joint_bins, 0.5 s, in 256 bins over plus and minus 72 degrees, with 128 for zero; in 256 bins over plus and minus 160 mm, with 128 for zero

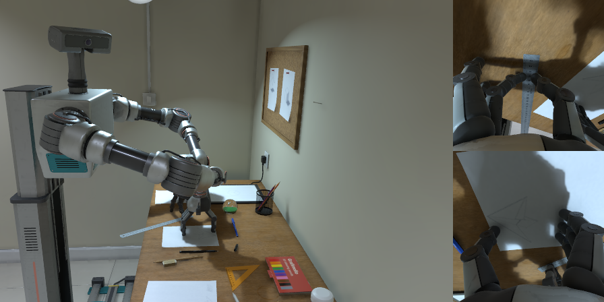R joints 74 17 -102 84 -104 73 71, 486 -30 17, -1 0 -100, -100 0 1, 101, tips 0 -60 145, 23 58 147, 0 58 146, -23 57 147. L joints 78 29 -109 102 -107 68 19, 431 106 17, 1 -2 -100, 51 -86 2, 6, tips 0 13 145, 23 -78 145, 0 -11 146, -23 -78 145. Torso joints 691. Base. Camera 424 -1299 697, 12 96 -26, 99 -12 4

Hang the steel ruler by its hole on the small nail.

131 131 130 147 126 134 159 203 128 130 128 128 129 128 128 128 128 128 129 128 133 132 130 134 132 131 127 46 128 140 131 128 111 117 128 111 133 128 111 117 128 128 128 128
